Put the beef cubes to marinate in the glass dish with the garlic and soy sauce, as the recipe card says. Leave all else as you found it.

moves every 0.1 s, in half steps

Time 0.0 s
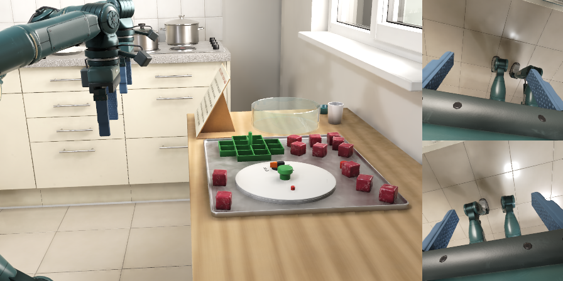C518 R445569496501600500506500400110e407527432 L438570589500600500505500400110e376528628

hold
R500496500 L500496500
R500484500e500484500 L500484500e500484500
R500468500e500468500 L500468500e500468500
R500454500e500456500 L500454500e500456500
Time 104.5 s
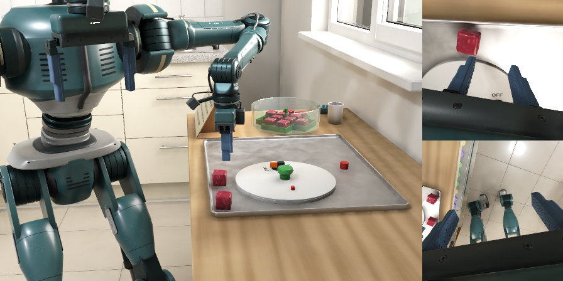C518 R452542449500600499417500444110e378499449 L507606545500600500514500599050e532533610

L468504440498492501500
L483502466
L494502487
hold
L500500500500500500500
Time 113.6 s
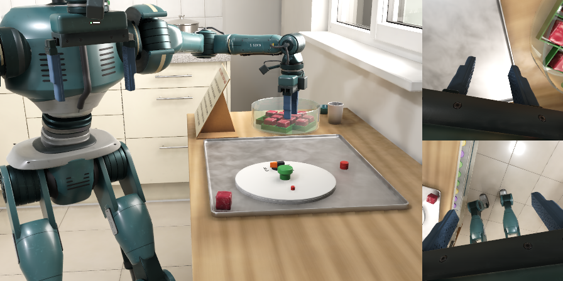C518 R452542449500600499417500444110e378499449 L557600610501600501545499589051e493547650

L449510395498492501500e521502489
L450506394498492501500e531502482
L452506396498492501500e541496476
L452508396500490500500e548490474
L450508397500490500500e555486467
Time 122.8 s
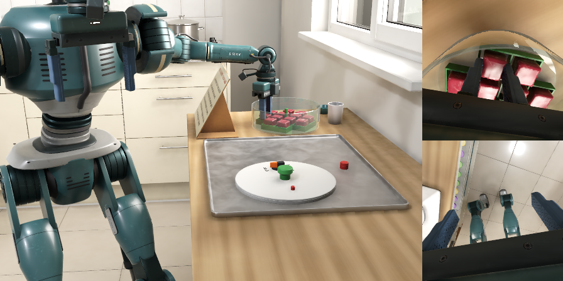C518 R452542449500600499417500444110e377499449 L545615666500600500557500582033e471552656

L500500500500500500500
hold
hold
L500490500
L500478500
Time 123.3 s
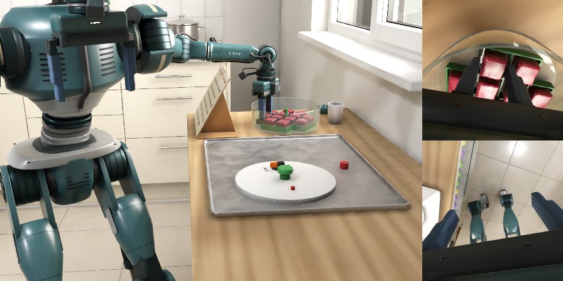C518 R452542449500600499417500444110e377499449 L545613666500600500557500582038e471552656

L500456500
L500438500e496478505
L499428498e496476505
L498430501e498476504
L500446500
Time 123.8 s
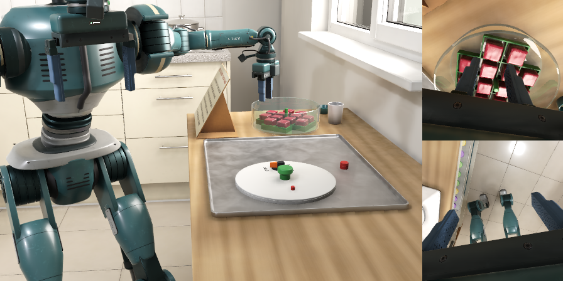C518 R452541449500600499417500444110e378499449 L545597666500600500557500582038e470546657

L500468500
L500486500
hold
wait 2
L501500497
L502500492500502500500 B499501501
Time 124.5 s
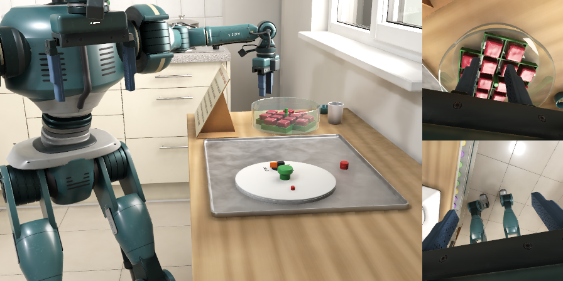C518 R452542449500600499417500444110e377499449 L545594666500600500557500582038e470544657

L505500485 B497502503
L509502480500502500500 B495503505
L510502475500502500500 B493504506
L512500466500502500500 B492506508
L513500461500504500500e511506498 B491507509
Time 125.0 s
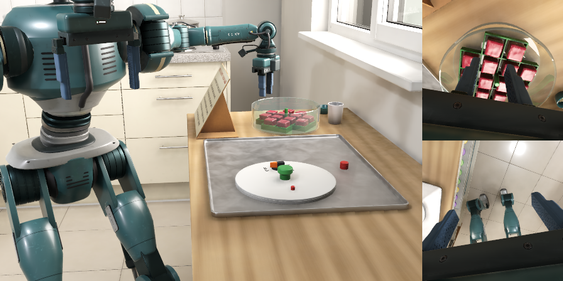C518 R454542453500600499418500442110e379499452 L545594666500600500557500582038e470543662

L515500457500504500500e512510497 B490507510
L515500452500504500500 B489507511
L516498447500506500500 B488508512
L517500446 B487509513
L521502444498504501500 B486509513
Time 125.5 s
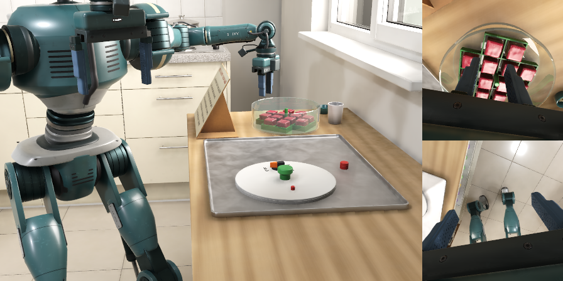C518 R458542461500600499420500439110e384499458 L545594666500600501557500582038e470544671

L520500442498506501500e526506495 B486509513
L519498440500506500500 B486509513
L519500440500506500500 B487509513
L518500443500506500500 B487509513
L517500446e523504495 B487509513
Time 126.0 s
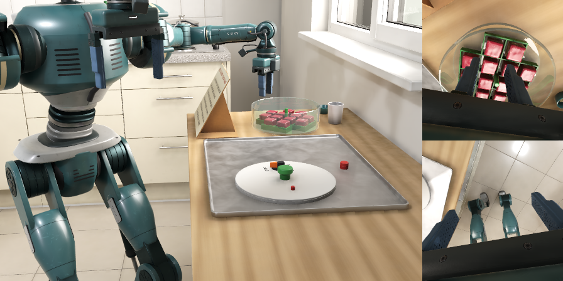C518 R463542474500600499424500435110e389500466 L545594666500600500558500582038e471544682

L517500449499504498500 B488509512
L515500452500504500500 B489508511
L514500455500504500500 B490507510
L513500461500504500500 B491506509
L511500469 B492505508
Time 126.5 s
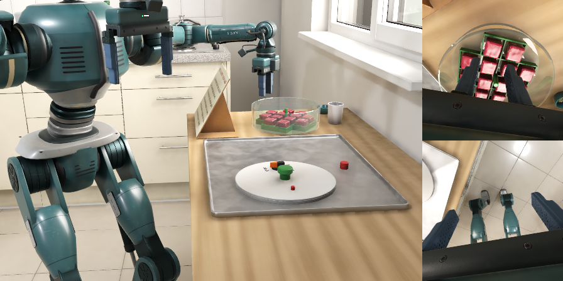C518 R466542483500600499426500432110e393499472 L544594666500600500557500582038e473544690

L508500476500502500500 B494504506
L507500481e514506496 B495503504
L504500488500502500500 B497502503
L503498491
L503498491 B500501501
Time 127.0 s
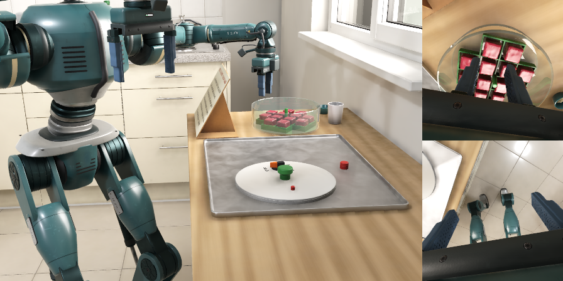C518 R467542487500600499427500431110e394500475 L544594667500600500557500582038e474544693

L505500485500502500500 B499502502
L505502482 B497503504
L505502478500502500500 B495504505
L508500471500502500500 B493506506
L508498464500504500500 B492507508
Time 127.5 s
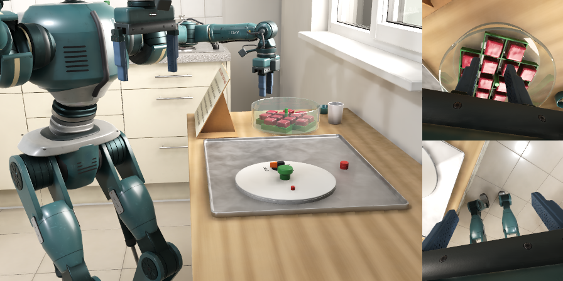C518 R468542489500600499428500430110e396500477 L545594666500600500557500582038e476543695

L510500460 B492508510
L511500455500504500500 B491509511
L512500449500504500500e533500488 B490510511
L512500445498506501500e536500486 B489510512
L512500442497506499500e538496485 B489511513
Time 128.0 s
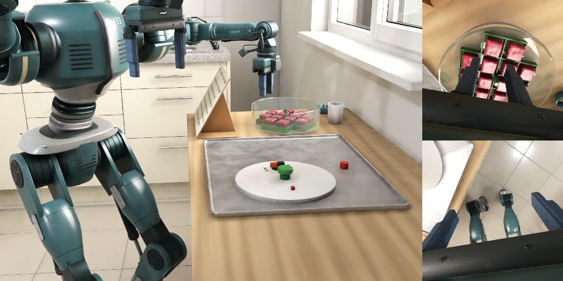C518 R472542500500600499431500427110e400499484 L545594666500600500557500582038e480543703

L514500441499506498500e540492484 B488511514
L514500441500506500500e541492483 B488511514
L514500441e543490482 B488511514
L514500441500504500500e542492480 B488511513
L514500444500506500500 B488511513
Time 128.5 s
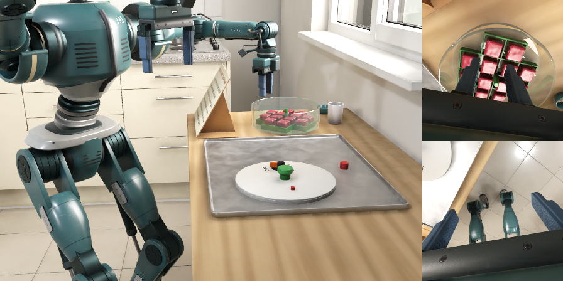C518 R477542512500600499435500424110e405500492 L545595666500600500557500582038e484540711

L513498446500506500500 B489511512
L511500450500504500500 B490510512
L510500453500504500500 B491509511
L509500459500504500500 B492508510
L508500464 B493507508
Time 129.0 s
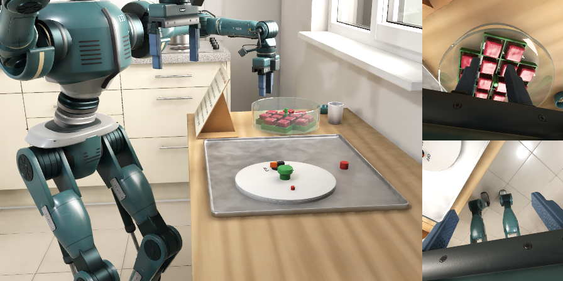C518 R480542522500600499438500421110e409499500 L544594666500600500557500582038e489538716

L508500471499502498500 B494506506
L506500477 B495504505
L504500483500502500500 B497503504
L502500492
L503500493 B499501501
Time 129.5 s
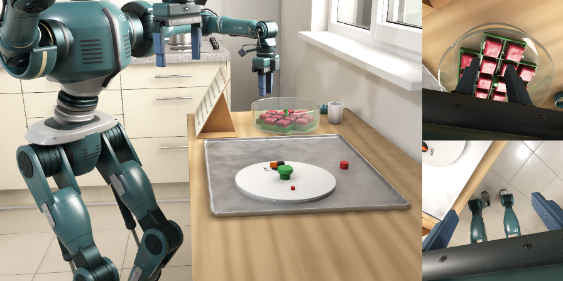C518 R481542527500600499440500420110e411499503 L545594666500600500557500582038e491536718

L503500491500502500500 B498501501
L502498484 B498503503
L501500480500502500500 B497505505
L504500473500502500500 B496506506
L505500468500504500500 B494507507
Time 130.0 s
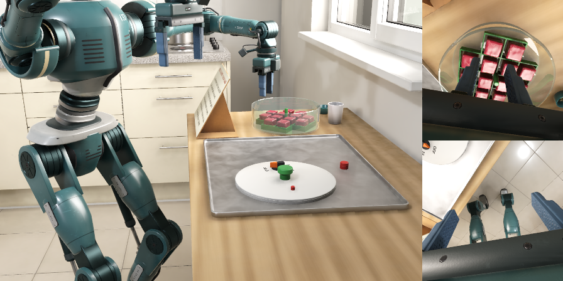C518 R482542529500600499440500420110e412499505 L545594666500600500557500582038e492536720

L506498461 B493509509
L507500455498504501500 B492510510
L508500450498504501500 B492511511
L508500447500504500500 B491512512
L508500442500504500500 B491512513
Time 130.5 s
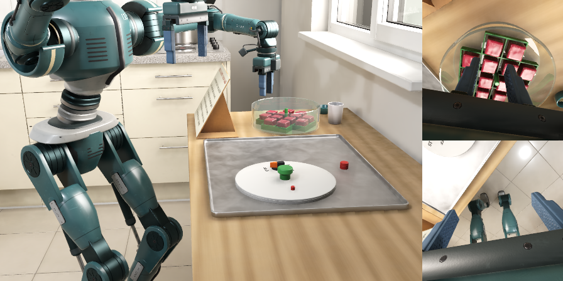C518 R485542540500600499444500417110e416499512 L545594666500600500557500582038e497533723

L508500442500506500500 B490513513
L509500440499506498500 B490513513
L509500440499506498500 B490513513
L507500441500506500500e535488458 B490513513
L508500442e533488459 B491513513
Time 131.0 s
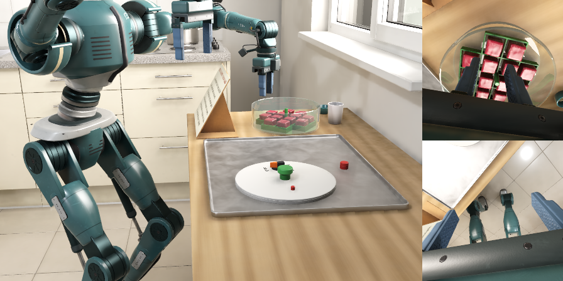C518 R489542552500600499448500415110e421499522 L545594666500600500558500582038e501531726

L509498444500504500500e532488458 B491513513
L507500448500506500500 B491512512
L506500451 B492511511
L505500456500504500500 B493509510
L506500461 B494508509
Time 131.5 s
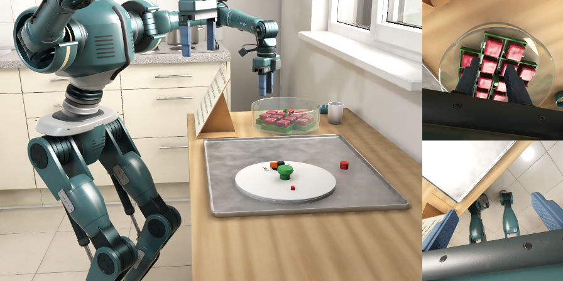C518 R492541564500600499451500413110e425499530 L545594666500600500557500582038e504529728

L505500468500504500500 B494507507
L504500473 B495506506
L502500482 B497505505
L501500487 B498503503
hold
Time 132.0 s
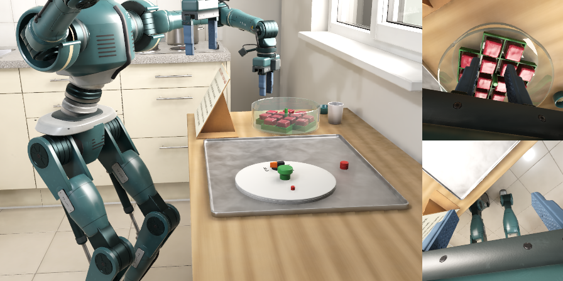C518 R493542569500600499453500412110e427499534 L545594667500600500557500582038e505529729

hold
hold
hold
L500500500
hold
hold
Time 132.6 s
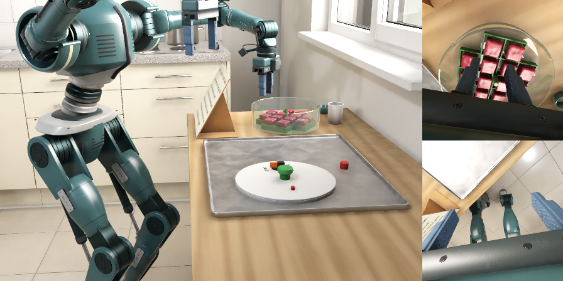C518 R493542569501600499453500412110e427499534 L545594666500600500557500582038e505529729

L512500511497500495540
L525500527490502488500
L545500547481504479500
L561498565473506470500
L572498575470506465500
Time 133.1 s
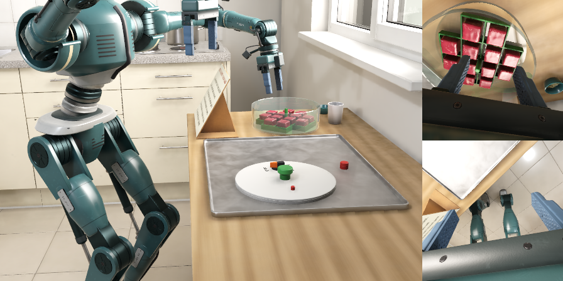C518 R493542569500600499453500412110e427499534 L555594677517597485560502580070e498531739

L574496578469504463500
L575494580471504462500
L575494580471506462500
L573494579469506460500
L572492578469506460500
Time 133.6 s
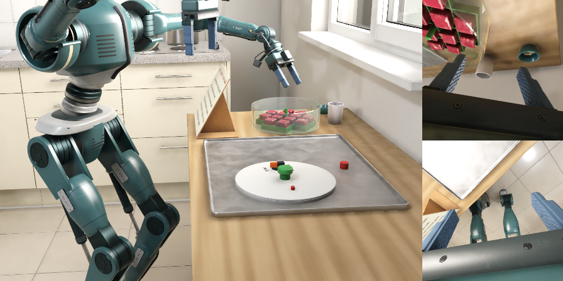C518 R493542569501600499453500412110e427499534 L575593698546578458564503576078e484535752

L566492572474504464500
L560492564477502468500
L555502552479502471500
L557526537484502475500
L551552517488502482500
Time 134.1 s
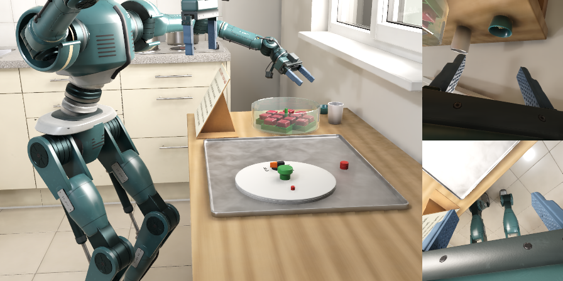C518 R492542569501600499453500412110e427499534 L590596712562555444566501575078e485538751

L541572493493502490500
L529570482497500495500
L519554481
L511534488
L506516494
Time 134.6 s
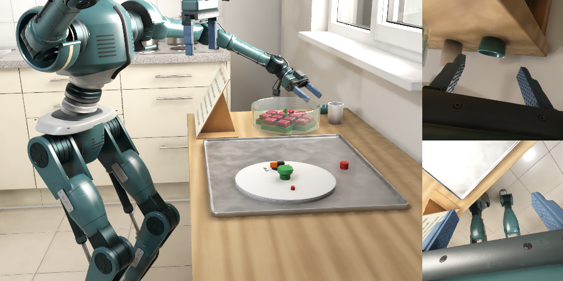C518 R493542569501600499453500412110e427499534 L596610709564552443567500575078e494547742

hold
hold
L505508490
L516518480
L528528470
L535532466
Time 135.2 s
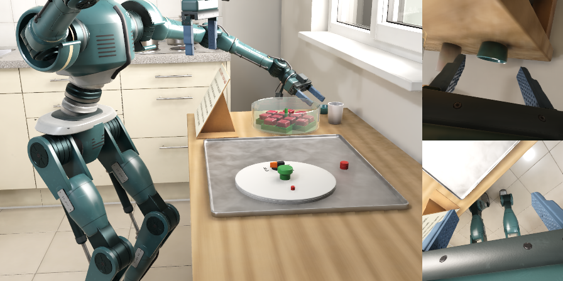C518 R493542569501600499453500412110e427499534 L599613705563552443567500575078e497551737

L533530467
L525522476500500500471
L514512489
hold
hold
